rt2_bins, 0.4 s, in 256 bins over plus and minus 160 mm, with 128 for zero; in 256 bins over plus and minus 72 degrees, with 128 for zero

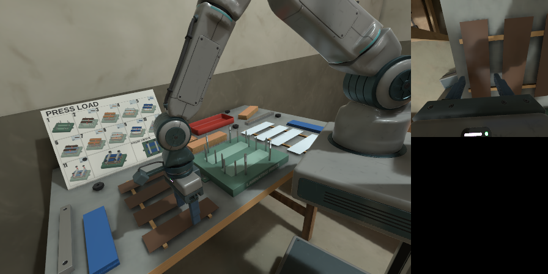R 365 392 34, -1 -1 -100, 97 -23 -1, 66. Base. Camera 61 612 404, 63 -65 -42, -75 -66 -10

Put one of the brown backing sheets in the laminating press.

0 128 128 116 128 128 128 101 128 128 128
